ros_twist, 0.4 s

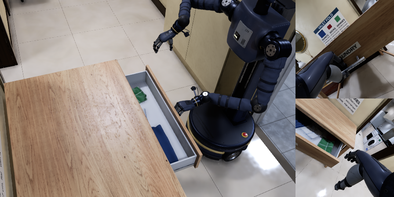R 480 -253 887, 7 0 -100, 100 -5 7, 90, tips 15 -6 125, 21 99 125, 4 99 125, -12 100 122, -27 98 106. L 538 92 658, 57 1 -82, -82 1 -57, 0, tips 15 -36 124, 21 -49 124, 4 -48 124, -13 -52 121, -28 -51 109. Base. Camera 1206 1046 2046, -30 -60 -74, -92 38 6

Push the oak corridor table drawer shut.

right_twist: {linear: {x: 0.000, y: 0.000, z: 0.000}, angular: {x: 0.00, y: 0.00, z: 0.00}}
right_gripper: {position: 0.090}
right_thumb: {thumb_x: 0.000, thumb_y: 0.000, thumb_z: 0.000}
right_index: {index_x: 0.000, index_y: 0.000, index_z: 0.000}
right_middle: {middle_x: 0.000, middle_y: 0.000, middle_z: 0.000}
right_ring: {ring_x: 0.000, ring_y: 0.000, ring_z: 0.000}
right_little: {little_x: 0.000, little_y: 0.000, little_z: 0.000}
left_twist: {linear: {x: 0.078, y: 0.000, z: 0.000}, angular: {x: 0.00, y: 0.00, z: 0.00}}
left_gripper: {position: 0.000}
left_thumb: {thumb_x: 0.000, thumb_y: 0.000, thumb_z: 0.000}
left_index: {index_x: 0.000, index_y: 0.000, index_z: 0.000}
left_middle: {middle_x: 0.000, middle_y: 0.000, middle_z: 0.000}
left_ring: {ring_x: 0.000, ring_y: 0.000, ring_z: 0.000}
left_little: {little_x: 0.000, little_y: 0.000, little_z: 0.000}
cmd_vel: {linear: {x: 0.000, y: 0.000}, angular: {z: 0.000}}
